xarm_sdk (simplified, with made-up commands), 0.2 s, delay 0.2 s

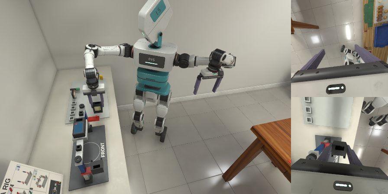R 559 -260 228, 0 -1 -100, -47 88 -1, 58. L 316 415 348, 0 0 -100, 48 -88 0, 128. Base. Camera 1191 236 989, -72 -18 -67, -28 96 4
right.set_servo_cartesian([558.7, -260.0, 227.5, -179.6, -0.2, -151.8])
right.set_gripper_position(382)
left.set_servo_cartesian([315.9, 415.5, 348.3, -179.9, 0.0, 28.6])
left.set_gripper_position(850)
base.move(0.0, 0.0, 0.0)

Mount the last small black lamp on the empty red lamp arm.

right.set_servo_cartesian([567.5, -261.5, 223.7, -179.6, -0.1, -151.7])
right.set_gripper_position(316)
left.set_servo_cartesian([315.8, 415.5, 348.3, -179.9, 0.0, 28.6])
